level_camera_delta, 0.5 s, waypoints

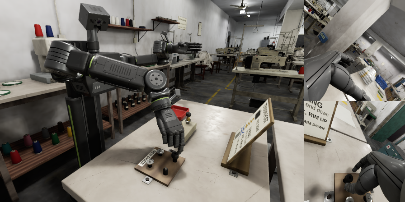R 71 291 401, 9 100 2, 37 -1 -93, 19, tips 13 17 105, 13 62 106, 5 36 60, -8 34 52, -18 33 47. L 206 10 850, 45 0 -89, -89 2 -45, 81, tips 13 10 103, 18 -89 104, 3 -90 105, -11 -90 102, -24 -88 86. Base. Camera 348, 0 34 94, 100 0 0

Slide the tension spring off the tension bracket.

R506473566509515460501t500500500i500500500m500500503r500500503l500500501 L500500500500500500500 B500500500
